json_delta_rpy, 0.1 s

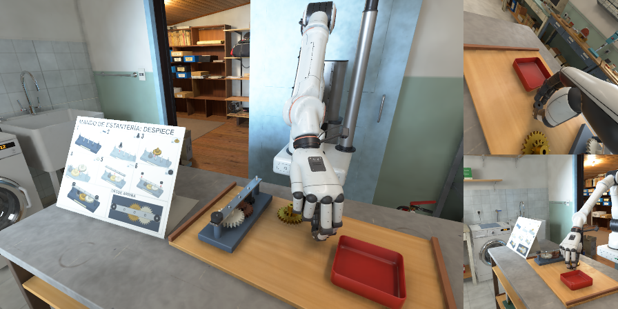R 581 157 909, -1 1 -100, 85 53 0, 19, tips 22 47 176, 33 86 177, 8 89 178, -14 60 79, -31 59 72. Base. Camera 1104 210 1306, -80 -46 -38, -49 87 -2

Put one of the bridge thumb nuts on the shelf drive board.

{"arm": {"position": {"x": 0.4, "y": -0.2, "z": -4.3}, "grip": 0.03}}
